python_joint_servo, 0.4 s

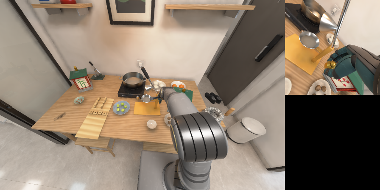R joints -75 14 -68 120 14 19 2, 491 83 252, 0 -1 -100, 100 -2 0, 19, tips 13 23 104, 20 54 105, 5 55 105. Torso joints 565. Base. Head 6 46. Camera 19 167 788, 69 7 -72, 10 -100 0
arm.servo_j([-1.317, 0.245, -1.179, 2.086, 0.238, 0.335, 0.042])
arm.gripper.move(0.019)
arm.move_thumb(0.013, 0.023, 0.104)
arm.move_index(0.020, 0.054, 0.105)
arm.move_middle(0.005, 0.055, 0.105)
torso.move(0.565)
base.move(0.000, 0.000, 0.000)
head.move(0.099, 0.800)

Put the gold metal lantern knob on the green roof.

arm.servo_j([-0.747, 0.427, -0.875, 1.753, 0.506, 0.489, -0.199])
arm.gripper.move(0.004)
arm.move_thumb(0.014, 0.033, 0.101)
arm.move_index(0.019, 0.049, 0.103)
arm.move_middle(0.005, 0.050, 0.103)
